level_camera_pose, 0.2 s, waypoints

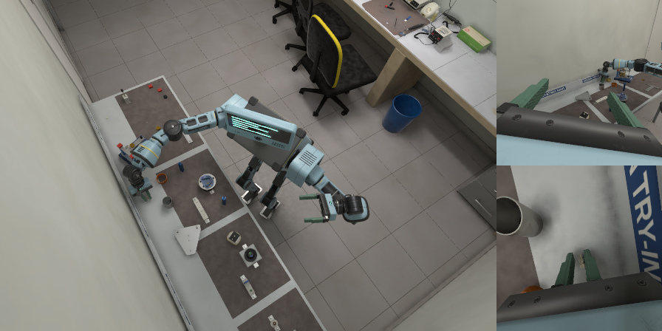R -488 1646 632, 18 94 -28, -84 0 -54, 19. L 294 1240 439, -100 7 -6, -3 33 94, 110. Base. Camera 2513, 4 89 46, 100 -4 0
R378911408518594472416500446019 L574810360400507494497533594110 B500500500

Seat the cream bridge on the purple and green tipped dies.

R377913409518594472416500446019
